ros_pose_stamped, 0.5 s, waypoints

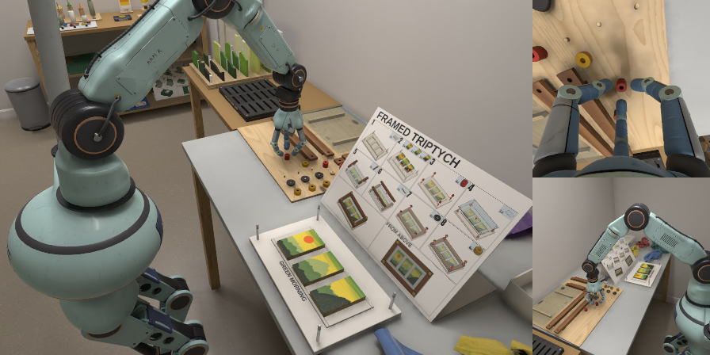R 514 120 844, 0 0 -100, -61 79 0, 32, tips 0 -24 146, 21 12 147, -21 12 147. Base. Camera 22 -776 1478, 34 73 -59, 91 -42 -1
pose: {position: {x: 0.5135, y: 0.1199, z: 0.8437}, orientation: {x: -0.321, y: 0.947, z: -0.002, w: 0.000}}
gripper: {position: 0.0319}
thumb: {thumb_x: 0.0000, thumb_y: -0.0238, thumb_z: 0.1465}
index: {index_x: 0.0207, index_y: 0.0122, index_z: 0.1466}
middle: {middle_x: -0.0207, middle_y: 0.0123, middle_z: 0.1467}
base: {forward: 0.0000, left: 0.0000, turn_left: 0.000}

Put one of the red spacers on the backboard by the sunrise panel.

pose: {position: {x: 0.5137, y: 0.1199, z: 0.8259}, orientation: {x: -0.321, y: 0.947, z: -0.002, w: 0.000}}
gripper: {position: 0.0318}
index: {index_x: 0.0205, index_y: 0.0122, index_z: 0.1467}
middle: {middle_x: -0.0206, middle_y: 0.0123, middle_z: 0.1467}
base: {forward: 0.0000, left: 0.0001, turn_left: 0.000}
